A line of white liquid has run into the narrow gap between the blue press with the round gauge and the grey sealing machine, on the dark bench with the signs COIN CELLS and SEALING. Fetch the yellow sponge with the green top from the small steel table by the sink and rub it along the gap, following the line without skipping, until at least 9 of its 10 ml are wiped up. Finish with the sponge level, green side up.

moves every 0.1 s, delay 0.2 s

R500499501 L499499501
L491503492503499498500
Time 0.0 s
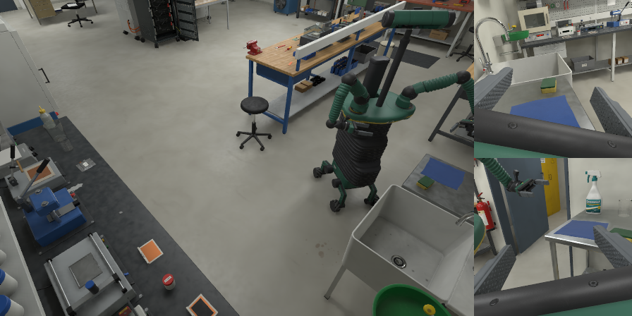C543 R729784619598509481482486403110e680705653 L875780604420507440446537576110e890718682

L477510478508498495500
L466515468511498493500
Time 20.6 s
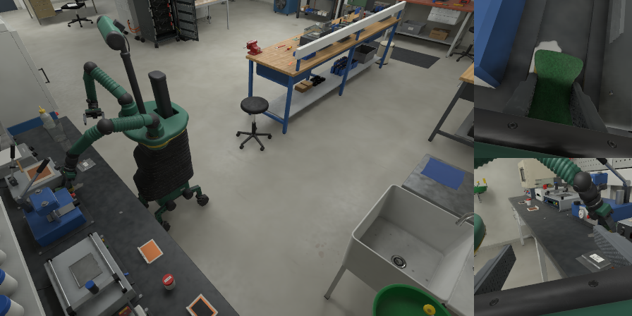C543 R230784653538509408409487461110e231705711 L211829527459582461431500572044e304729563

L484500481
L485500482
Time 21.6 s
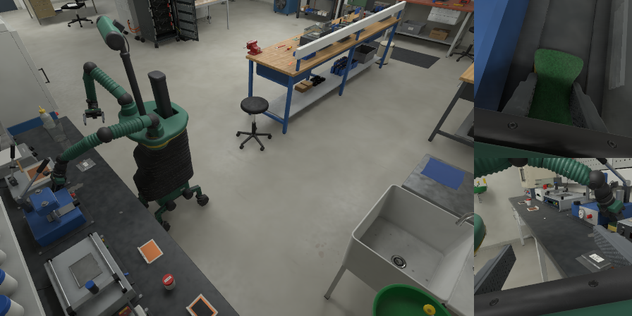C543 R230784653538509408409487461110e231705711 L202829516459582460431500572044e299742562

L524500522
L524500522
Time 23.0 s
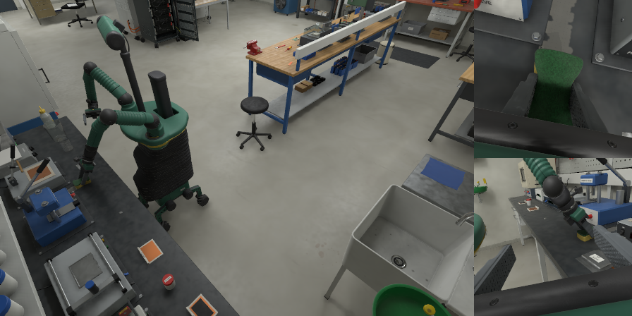C543 R230784653538509408409487461110e231705711 L235829545458582460431500572044e312714566

L522499519
L513499511
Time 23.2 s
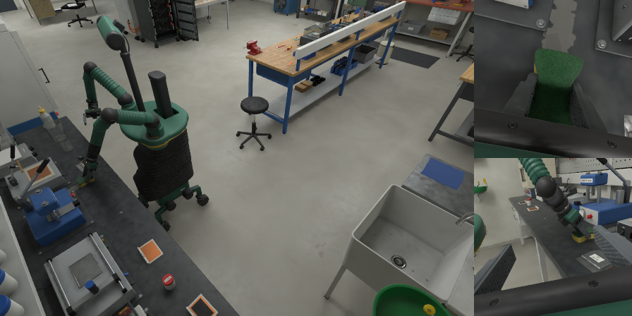C543 R230784653538509408409487461110e231705711 L239829550458582460431500572044e314712566

L506499504
hold
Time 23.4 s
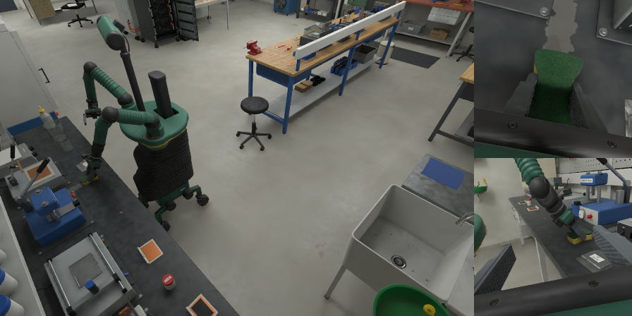C543 R230784653538509408409487461110e231705711 L243829553458582460431500572044e316710567

hold
L502500500500500500540
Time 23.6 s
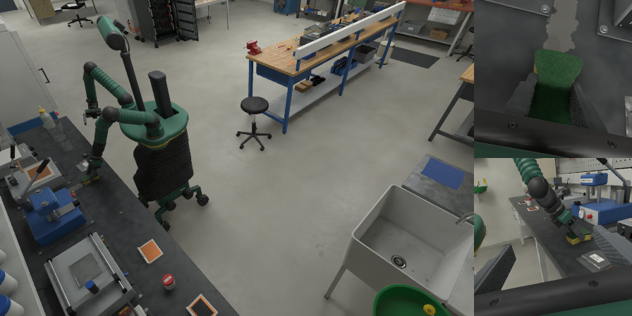C543 R230784653538509408409487461110e231705711 L243829553458582460431500572044e316710567

L502500500500500500540
L502499500500500500538
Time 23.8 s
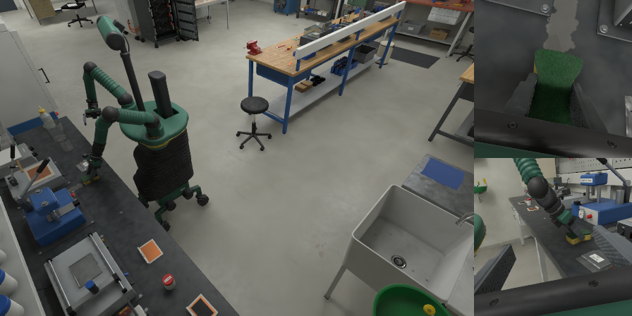C543 R230784653538509408409487461110e231705711 L243829553459582460431500572044e316710567

hold
hold
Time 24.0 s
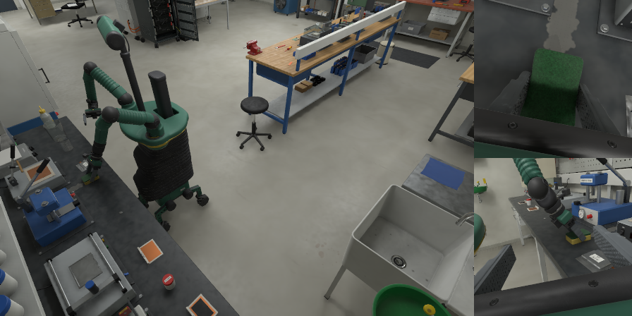C543 R230784653538509408409487461110e231705711 L244829553459582460431500572070e316710567

hold
hold
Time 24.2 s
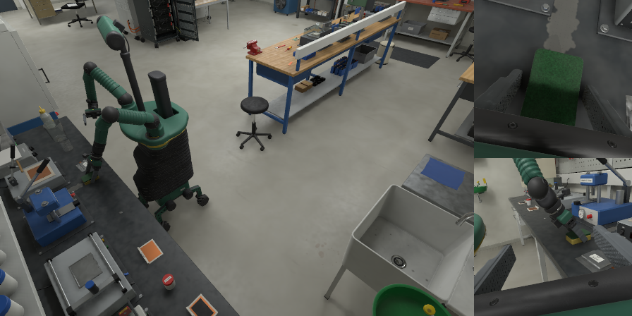C543 R230784653538509408409487461110e231705711 L244829553459582460431500572086e316710567

L503487502
L506471505500500500505
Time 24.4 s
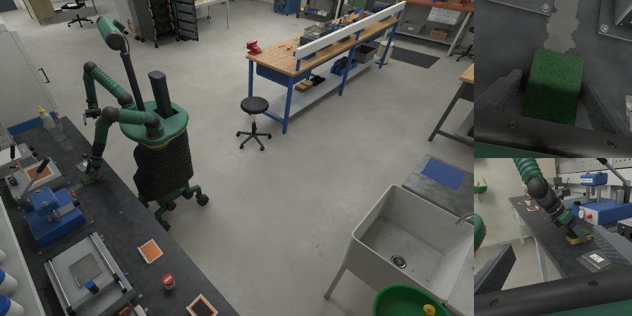C543 R230784653538509408409487461110e231705711 L244829553459582460431500572086e316710567

L508458507500500501500
L507453506499500502507
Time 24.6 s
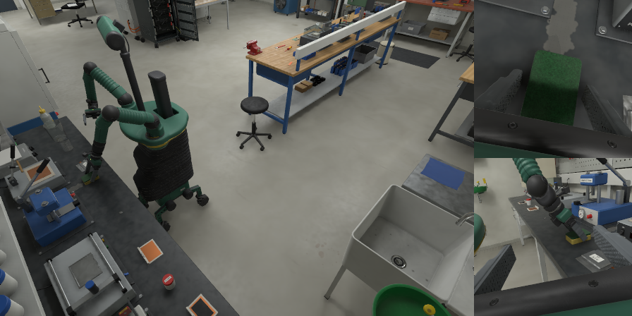C543 R230784652538509408409487461110e231705711 L244826554458582460431500572086e317708568

L506451504497500503500
L504450502496499503507
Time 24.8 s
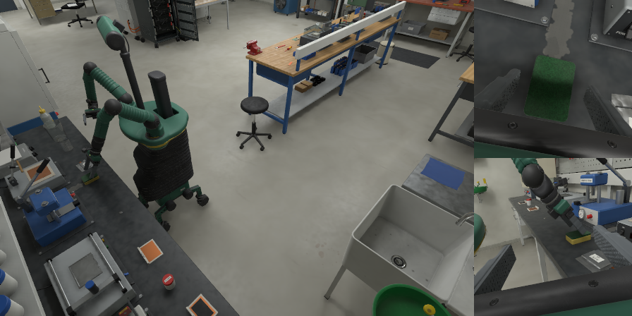C543 R230784653538509408409487461110e231705711 L245817555458581460431500572096e321701573

L503448502497500503500
L503447502497500503506
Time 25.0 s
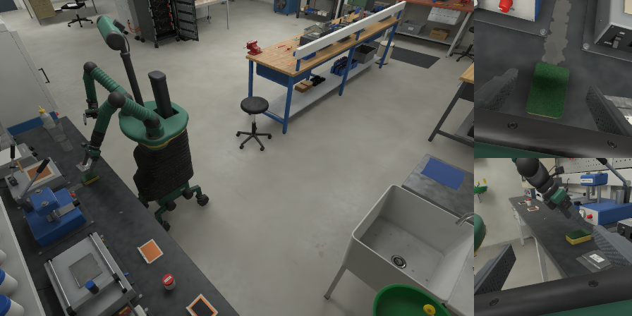C543 R230784653538509408409487461110e231705711 L246807556456579458431500572103e326694580

L504447502496500504500
L504448502496500504500
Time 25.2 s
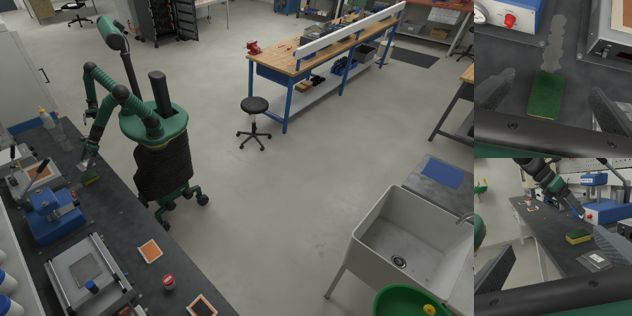C543 R230784653538509408409487461110e231705711 L247796557454577456431500572109e331688589

L502463501
L501482500499500501500
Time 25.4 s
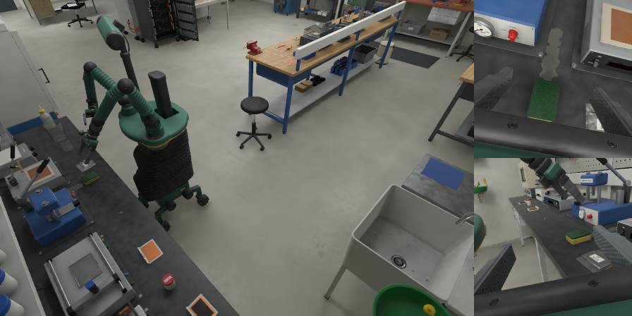C543 R230784653538509408409487461110e231705711 L247785557452574454431500572110e336683599

hold
hold
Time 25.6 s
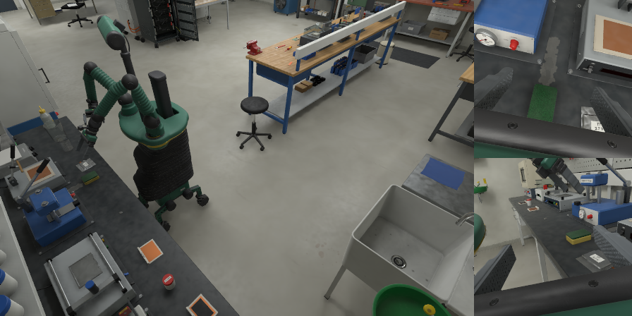C543 R230784653538508408409486461110e231705711 L248779558451573453431500572110e340681607

hold
hold
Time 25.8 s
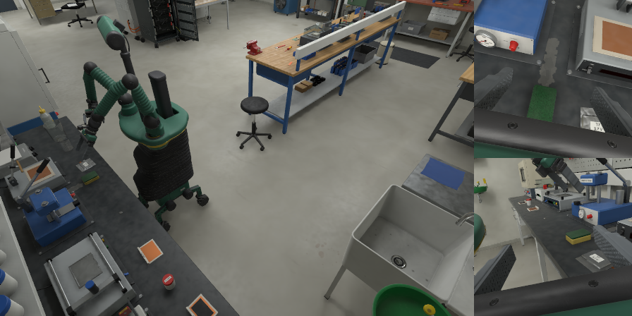C543 R230784653538509408409487461110e231705711 L247779557451573453431500572110e341681608

hold
L503498500
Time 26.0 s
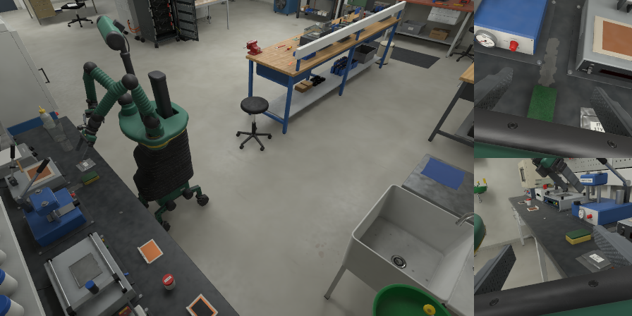C543 R230784653538509408409487461110e231705711 L247779557451573453431500572110e341681607

L504497499
hold
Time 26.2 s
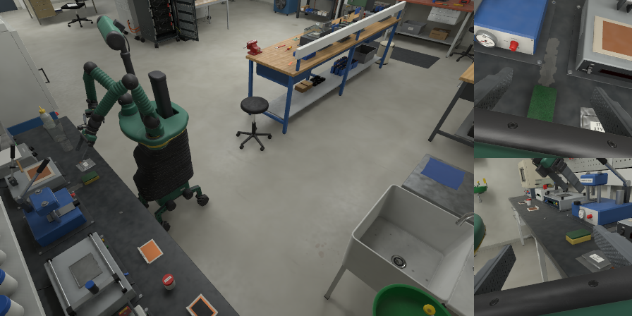C543 R230784653538509408409487461110e231705711 L247779557451573453431500572110e341681608

hold
hold
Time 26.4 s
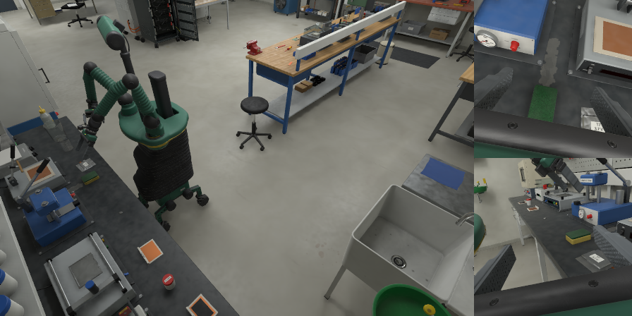C543 R230784653538509408409487461110e231705711 L248778557451573453431500572110e341681608

hold
hold
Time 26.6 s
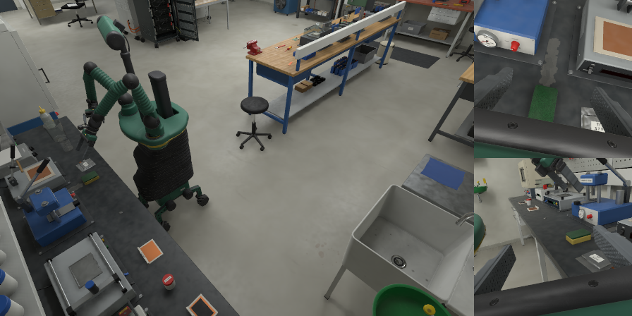C543 R230784653538509408409487461110e231705711 L248778557451573453431500572110e341681609

hold
hold
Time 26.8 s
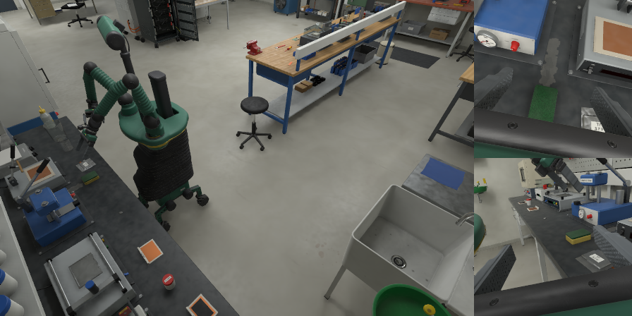C543 R230784653538509408409487461110e231705711 L248778557451573453431500572110e341681609

hold
hold
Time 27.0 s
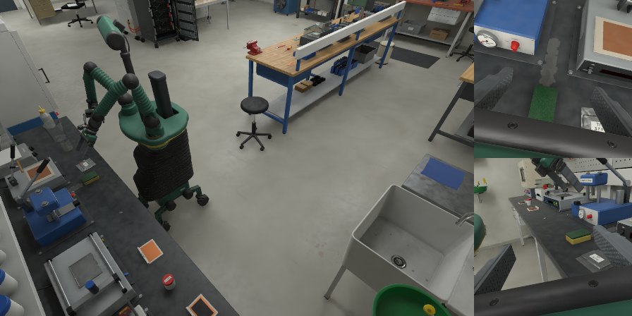C543 R230784653538509408409487461110e231705711 L248778557451573453431500572110e341681608

hold
hold
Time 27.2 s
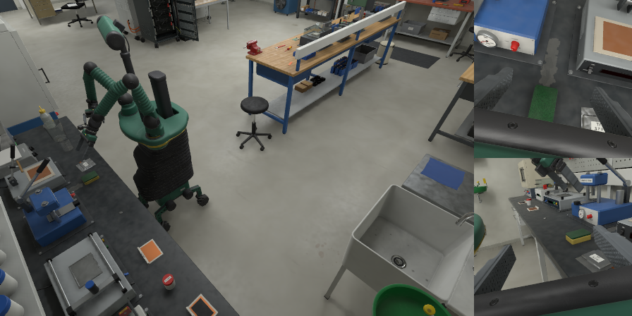C543 R230784653538509408409487461110e231705711 L248778557451573453431500572110e341681608

hold
hold
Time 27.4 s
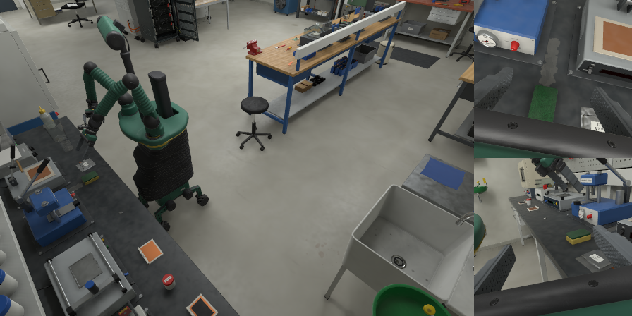C543 R230784653538509408409487461110e231705711 L248778557451573453431500572110e341681608

hold
hold
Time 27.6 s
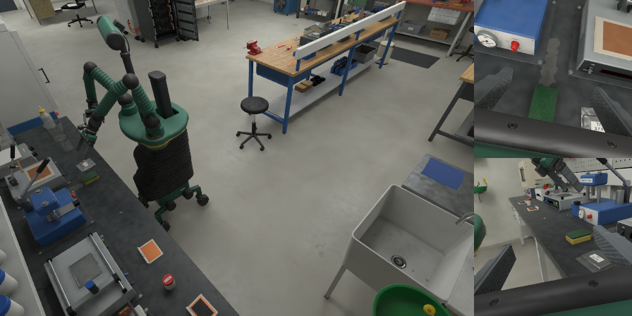C543 R230784653538509408409487461110e231705711 L248778557451573453431500572110e341681608

hold
hold
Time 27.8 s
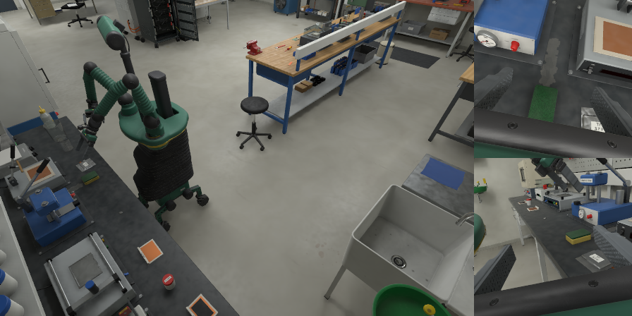C543 R230784653538509408409487461110e231705711 L248778557451573453431500572110e341681608

done
